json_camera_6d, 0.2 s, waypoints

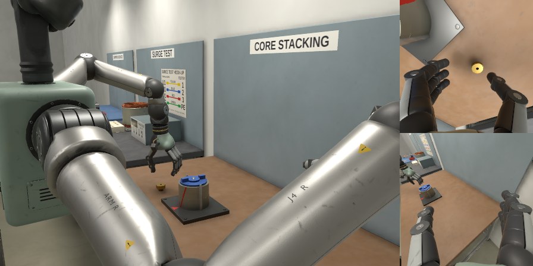R 287 67 630, 13 13 98, 99 7 -14, 126, tips 0 -75 145, 23 74 147, 0 74 147, -23 74 147. L -134 139 1267, 8 96 26, -95 0 30, 75, tips 0 50 145, 23 -41 146, 0 -42 147, -23 -41 147. Base. Camera 499, -1 -98 -21
{"right": {"position": [0.287, 0.067, 0.630], "rotation": [0.082, -0.990, 0.116, 0.988, 0.065, -0.143], "gripper": 0.126, "thumb": [0.000, -0.075, 0.145], "index": [0.023, 0.074, 0.147], "middle": [0.000, 0.074, 0.147], "ring": [-0.023, 0.074, 0.147]}, "left": {"position": [-0.134, 0.139, 1.267], "rotation": [-0.292, 0.269, -0.918, -0.953, -0.003, 0.303], "gripper": 0.075, "thumb": [0.000, 0.050, 0.145], "index": [0.023, -0.041, 0.146], "middle": [0.000, -0.042, 0.147], "ring": [-0.023, -0.041, 0.147]}, "base": [0.000, 0.000, 0.000]}

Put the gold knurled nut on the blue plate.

{"right": {"position": [0.287, 0.067, 0.630], "rotation": [0.081, -0.990, 0.116, 0.988, 0.064, -0.143], "gripper": 0.126, "thumb": [0.000, -0.075, 0.145], "index": [0.023, 0.074, 0.147], "middle": [0.000, 0.074, 0.147], "ring": [-0.023, 0.074, 0.147]}, "left": {"position": [-0.149, 0.161, 1.287], "rotation": [-0.377, 0.216, -0.901, -0.926, -0.059, 0.374], "gripper": 0.062, "thumb": [0.000, 0.040, 0.145], "index": [0.023, -0.038, 0.146], "middle": [0.000, -0.039, 0.147], "ring": [-0.023, -0.038, 0.147]}, "base": [0.000, 0.000, -0.001]}
